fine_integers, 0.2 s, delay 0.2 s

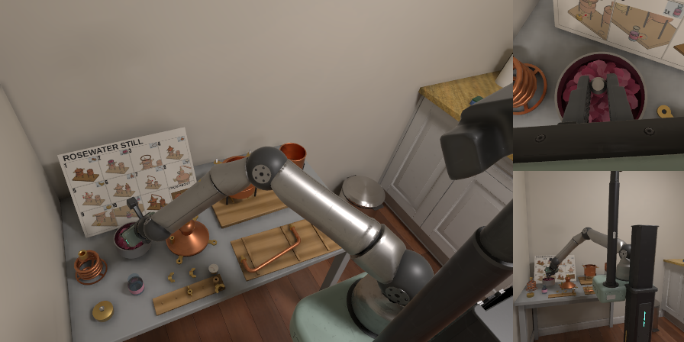R 580 533 109, 62 34 -71, 49 -87 0, 17. Base. Camera -132 495 1038, 62 -35 -70, -41 -91 9
57980,53310,10931,-26497,-6855,-10975,1706,0,0,0

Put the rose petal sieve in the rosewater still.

59187,47989,18341,-27135,-5504,-11242,0,-19,0,0
